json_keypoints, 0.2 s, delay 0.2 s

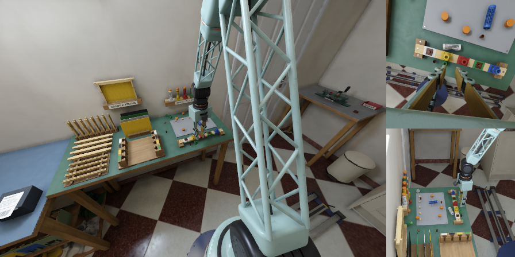R 652 -105 78, 1 -2 -100, 13 -99 2, 33. Camera 58 180 710, 70 -28 -66, -37 -93 0
{"arm": {"points": [651.4, -102.0, 198.1, 648.8, -78.5, 77.6, 655.7, -130.6, 78.7]}}

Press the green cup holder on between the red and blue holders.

{"arm": {"points": [646.4, -80.7, 175.1, 642.0, -55.9, 54.9, 651.1, -107.6, 55.4]}}
